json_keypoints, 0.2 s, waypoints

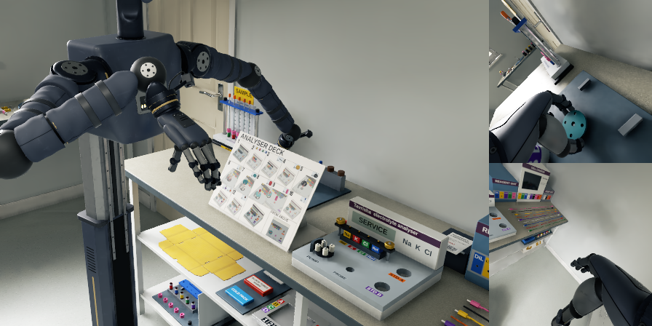R 487 -256 459, 0 0 -100, 100 0 0, 96, tips 15 -12 123, 21 106 124, 4 106 125, -13 107 122, -28 104 102. L 103 757 30, 0 0 -100, 91 -42 0, 52, tips 15 -12 124, 24 -79 125, 6 -78 125, -10 -40 63, -21 -39 57. Base. Camera 1116 -1002 894, -52 76 -39, 82 57 3
{"right": {"points": [487.0, -256.3, 579.0, 428.9, -256.3, 459.0, 544.9, -256.4, 458.9], "thumb": [15.0, -12.1, 123.0], "index": [21.1, 105.6, 124.2], "middle": [4.0, 106.3, 125.3], "ring": [-12.5, 106.7, 121.6], "little": [-28.1, 104.4, 102.2]}, "left": {"points": [103.8, 757.6, 149.6, 136.0, 742.3, 29.6, 71.0, 772.6, 29.7], "thumb": [15.4, -11.9, 124.4], "index": [23.7, -78.9, 125.4], "middle": [6.3, -78.4, 125.0], "ring": [-9.7, -40.1, 62.8], "little": [-20.8, -39.4, 56.9]}, "base": [0.0, 0.0, 0.000]}

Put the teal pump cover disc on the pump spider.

{"right": {"points": [486.9, -256.5, 578.9, 428.9, -256.5, 459.0, 544.9, -256.6, 458.9], "thumb": [14.9, -12.0, 123.1]}, "left": {"points": [110.5, 750.3, 184.4, 136.4, 737.3, 64.5, 84.5, 762.3, 64.4], "thumb": [16.3, -25.6, 122.7], "index": [22.8, -69.9, 124.6], "middle": [6.3, -69.5, 123.3], "ring": [-9.7, -40.2, 58.9], "little": [-20.8, -39.8, 54.1]}, "base": [0.2, 0.0, 0.000]}
